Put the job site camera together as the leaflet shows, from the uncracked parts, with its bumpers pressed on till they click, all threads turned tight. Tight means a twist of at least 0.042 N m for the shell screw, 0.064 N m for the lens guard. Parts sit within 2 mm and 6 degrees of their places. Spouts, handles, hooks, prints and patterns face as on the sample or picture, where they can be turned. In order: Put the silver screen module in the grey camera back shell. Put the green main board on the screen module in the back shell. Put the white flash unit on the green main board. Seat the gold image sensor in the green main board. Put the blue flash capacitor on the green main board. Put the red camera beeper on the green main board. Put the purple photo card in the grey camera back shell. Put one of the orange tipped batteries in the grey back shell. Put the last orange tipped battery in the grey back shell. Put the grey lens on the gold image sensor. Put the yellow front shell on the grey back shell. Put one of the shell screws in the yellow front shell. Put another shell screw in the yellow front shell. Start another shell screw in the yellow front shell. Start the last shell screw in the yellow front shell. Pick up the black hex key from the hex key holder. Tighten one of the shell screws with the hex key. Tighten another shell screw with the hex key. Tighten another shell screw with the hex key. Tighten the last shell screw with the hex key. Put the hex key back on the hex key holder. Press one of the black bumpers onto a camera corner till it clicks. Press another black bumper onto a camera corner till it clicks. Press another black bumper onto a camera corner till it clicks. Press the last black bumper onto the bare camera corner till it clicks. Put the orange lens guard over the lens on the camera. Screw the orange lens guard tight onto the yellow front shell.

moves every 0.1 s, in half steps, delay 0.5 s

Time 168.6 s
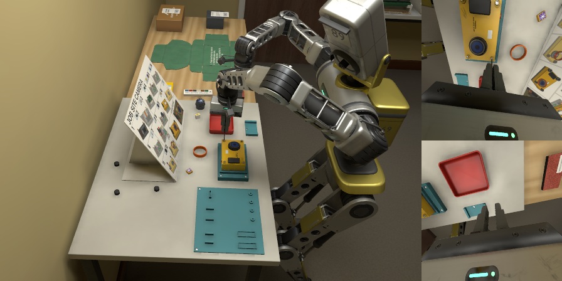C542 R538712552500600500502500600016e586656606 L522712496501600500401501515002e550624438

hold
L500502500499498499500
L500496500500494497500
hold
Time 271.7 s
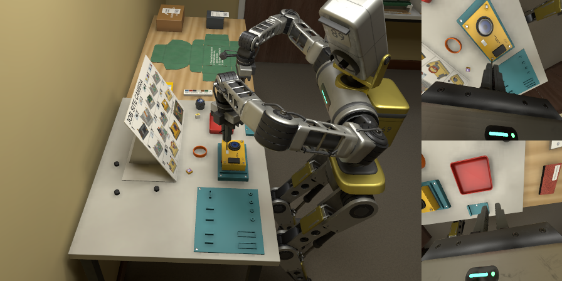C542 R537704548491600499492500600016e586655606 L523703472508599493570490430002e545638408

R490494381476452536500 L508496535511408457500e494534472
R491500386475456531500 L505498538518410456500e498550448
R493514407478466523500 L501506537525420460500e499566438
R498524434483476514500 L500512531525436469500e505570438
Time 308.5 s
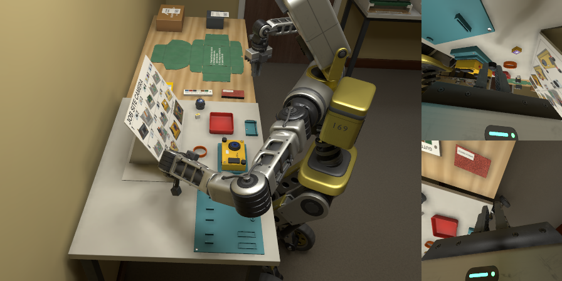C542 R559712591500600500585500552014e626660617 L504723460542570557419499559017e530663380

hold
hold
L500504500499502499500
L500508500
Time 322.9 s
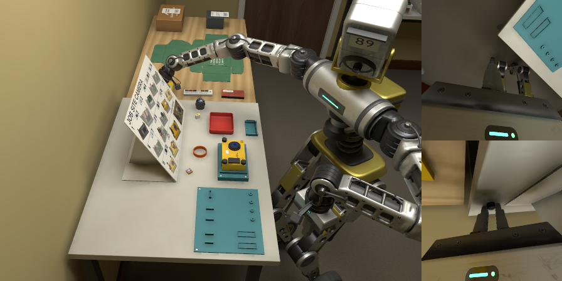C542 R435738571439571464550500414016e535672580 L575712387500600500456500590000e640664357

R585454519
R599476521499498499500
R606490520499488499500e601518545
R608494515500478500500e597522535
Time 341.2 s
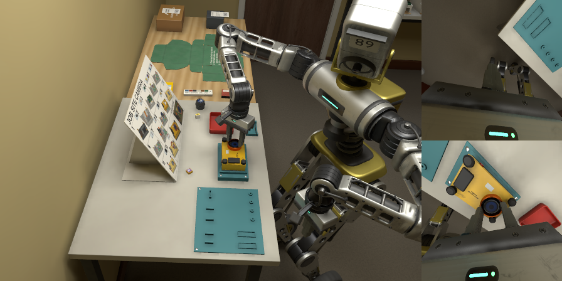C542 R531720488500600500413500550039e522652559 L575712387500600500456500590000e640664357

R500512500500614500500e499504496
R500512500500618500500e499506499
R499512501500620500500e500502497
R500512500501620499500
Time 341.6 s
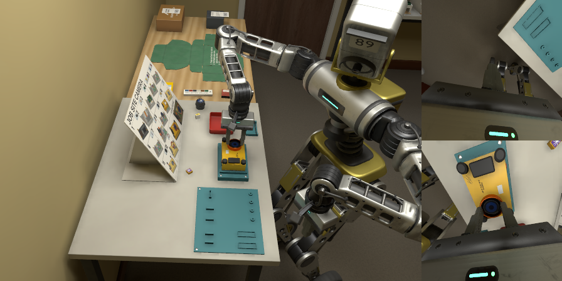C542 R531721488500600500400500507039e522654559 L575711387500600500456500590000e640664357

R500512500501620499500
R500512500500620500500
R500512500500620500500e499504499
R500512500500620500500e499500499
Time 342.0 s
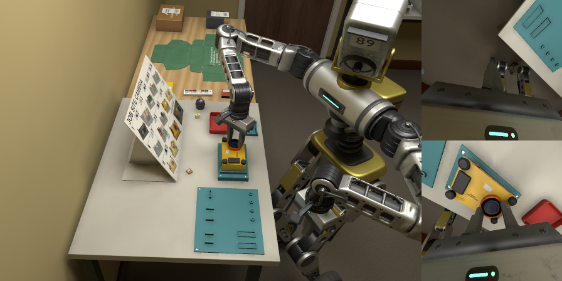C542 R531721488500600500433500574039e521653558 L575712387500600500456500590000e640664357

R500512500500620500500e499502499
R500512500500620500500e499506499
R500512500500620500500e499504501
R500512500500620500500e499504501
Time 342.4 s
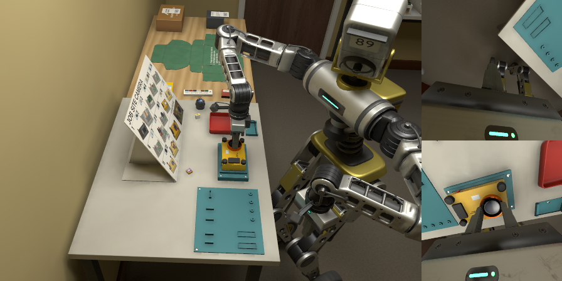C542 R531721488500600500514500599039e521653558 L575712387500600500456500590000e640664357

R500512500500620500500e499506501
R500512500500620500500e499506499
R500512500500620500500e499504501
R500512500500620500500e499504501
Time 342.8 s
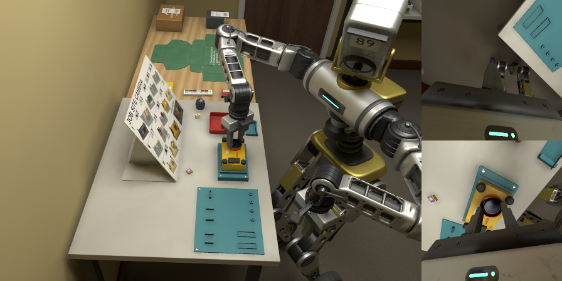C542 R531722488500600500586500552039e521653558 L575712387500600500456500590000e640664357

R500512500500620500500e499504501
R500512500500620500500e499504501
R500512500500620500500e499504501
R500512500500620500500e499504501
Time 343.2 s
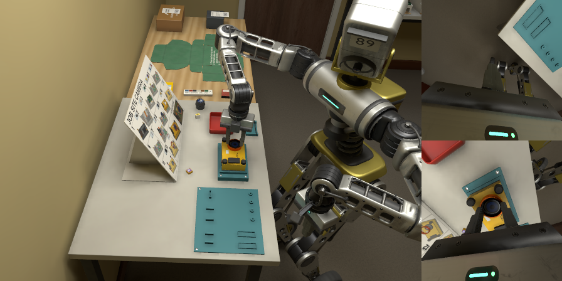C542 R531722488500600500594500467039e521653558 L575712387500600500456500590000e640664357

R500512500499620499500e500504500
R500512500499620499500e500504500
R500512500500620500500e499504499
R500512500500612500500e499504499
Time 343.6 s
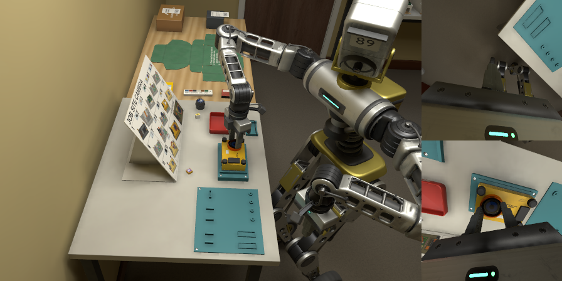C542 R531722488500600500534500406039e521653558 L575712387500600500456500590000e640664357

R500512500500570500500e499504501
R500512500500526500500e499504501
R500512500500506500500e500500500
Re500500500
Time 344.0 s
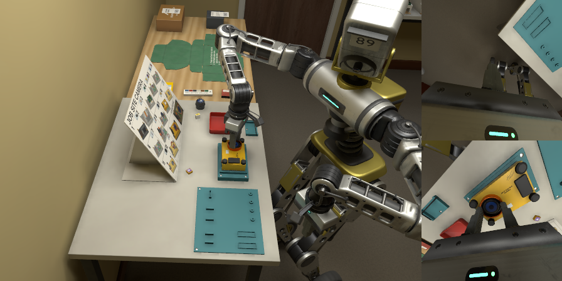C542 R531722488500600500449500414039e521653558 L575712387500600500456500590000e640664357

hold
R500510500
R500502500
R500496500500494500500
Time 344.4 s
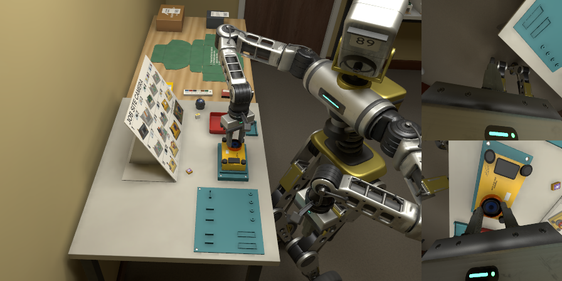C542 R531722488500600500413500452039e521653558 L575712387500600500456500590000e640664357

R500494500500454500500
R500494500500410500500
R500498500500390500500
R500500500500386500500e500500500
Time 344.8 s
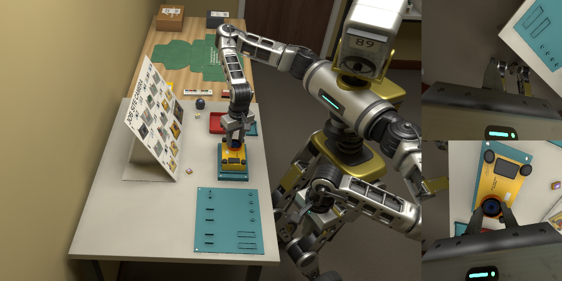C542 R531722488500600500412500452039e522652558 L575712387500600500456500590000e640664357

R500502500500386500500
R500500500500386500500
R500500500500386500500e500498500
R500500500500386500500
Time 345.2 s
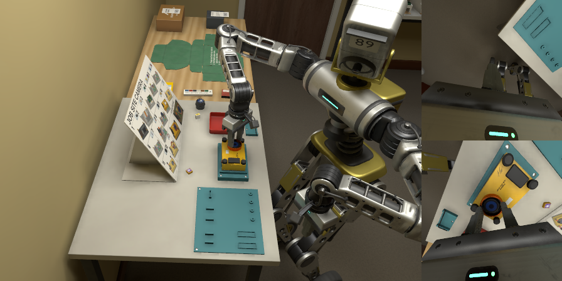C542 R531721488500600500442500419039e522653558 L575712387500600500456500590000e640664357

R500500500500386500500
R500502500499386499500
R500500500499386499500e501498501
R500500500500386500500
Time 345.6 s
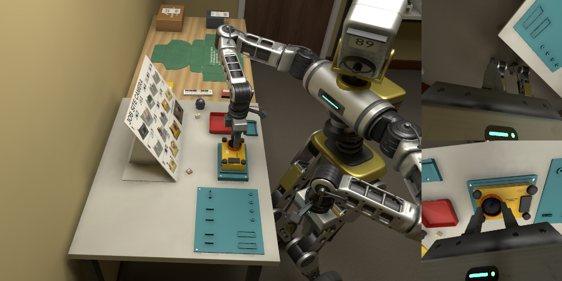C542 R531721488500600500524500403039e521653558 L575712387500600500456500590000e640664357

R500500500500386500500
R500500500500386500500
R499500501500386500500e500500500
R500502500500386500500
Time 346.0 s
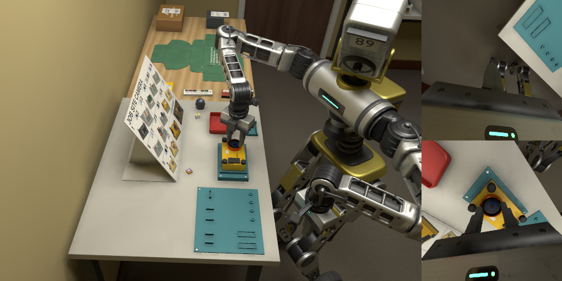C542 R531721488501600500589499454039e521654559 L575712387500600500456500590000e640664357

R500500500500386500500
R500500500500386500500e500496500
R500500500500386500500
R500500500500386500500
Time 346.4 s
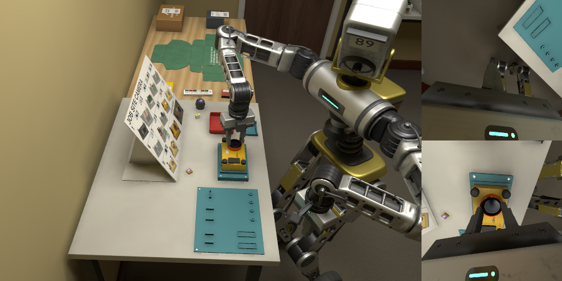C542 R531721488500600500593500538039e521654559 L575712387500600500456500590000e640664357

R500500500500386500500
R500500500500386500500e500498503
R500500500500386500500
R500500500500386500500
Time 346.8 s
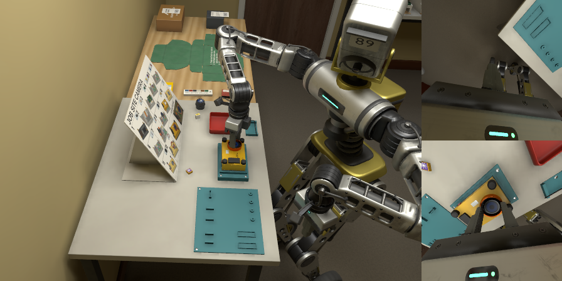C542 R531721488500600500532500595039e521654559 L575712387500600500456500590000e640664357

R500502500500386500500e500498500
R500502500500394500500
R500508500500434500500
R500516500500484500500
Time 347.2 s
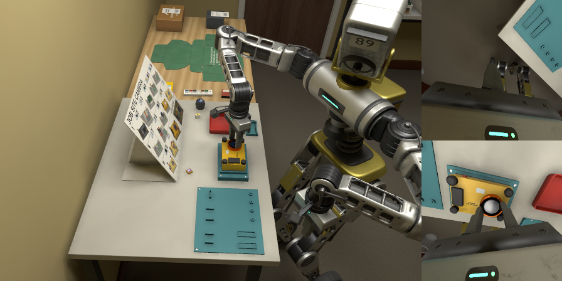C542 R531721488500600500449500586039e521654559 L575712387500600500456500590000e640664357

R500512500500544500500
R500512500500592500500
R499512501500612500500e500502497
R499512501500616500500e500500497
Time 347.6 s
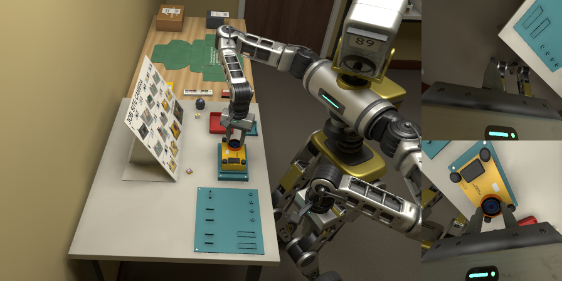C542 R532721488500600500403500525039e521654559 L575712387500600500456500590000e640664357

R499512501501616499500e499504499
R499512501501616499500e499504499
R499512501500618500500
R499512501500618500500
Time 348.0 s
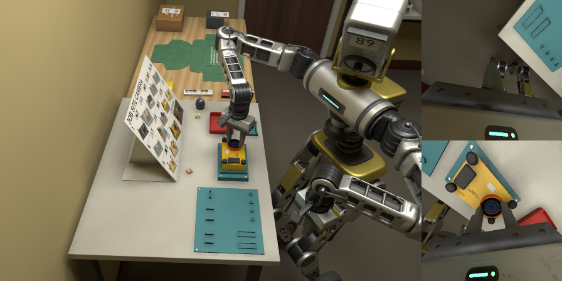C542 R531722488500600500420500561039e521655559 L575712387500600500456500590000e640664357

R499512501500616500500
R499512501500616500500e499500499
R499512501500616500500
R499512501500616500500
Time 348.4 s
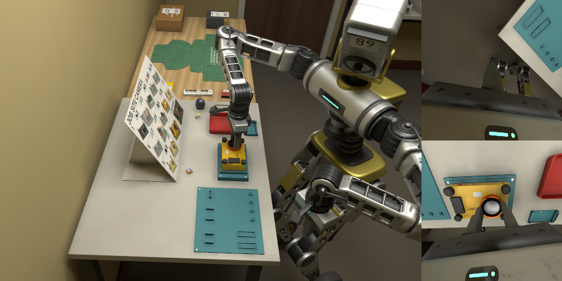C542 R531722488500600500493500600039e521654558 L575712387500600500456500590000e640664357

R499512501500618500500
R499512501500618500500e500504500
R499512501500616500500
R500512503500616500500
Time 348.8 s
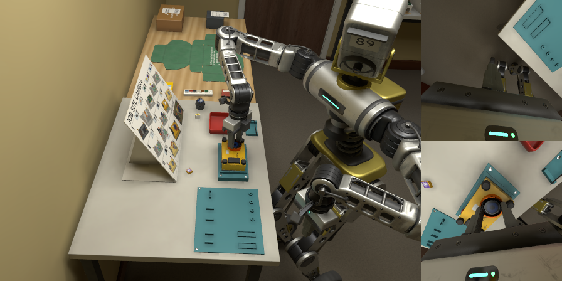C542 R531722488500600500571500570039e521655558 L575711387500600500456500590000e640664357

R501512501500616500500e499502499
R501512501501608499500e499500499
R500512500501570499500
hold
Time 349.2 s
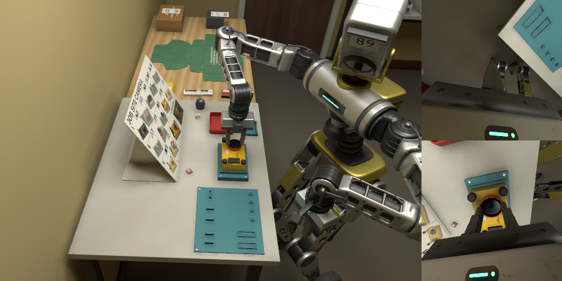C542 R531722488500600500600500503039e521655559 L575712387500600500456500590000e640664357

R500512500500506500500
hold
hold
R501512501500548500500
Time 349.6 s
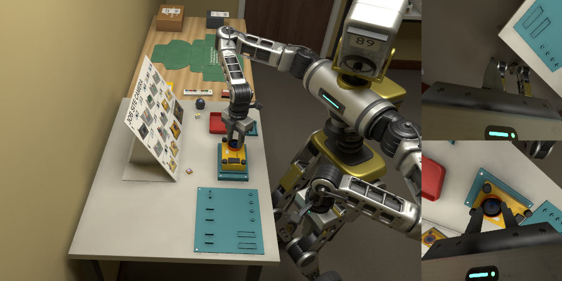C542 R531722488500600500565500424039e521655559 L575712387500600500456500590000e640664357

R501512501499596499500
R500512500500614497500e500502500
R500512500501616499500
R500512500500618500500
R500512500500618500500
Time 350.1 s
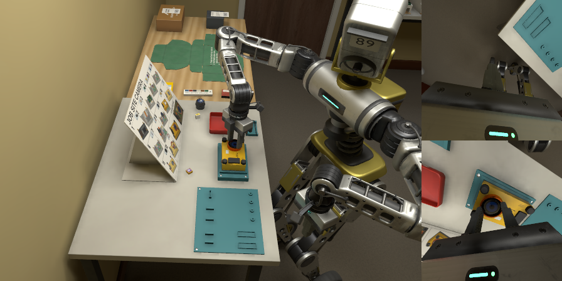C542 R531722488500600500561500421039e521655558 L575712387500600500456500590000e640664357

R500512500499616499500
R503512500499608499500e500502497
R501512499500570500500
R501512499500528500500
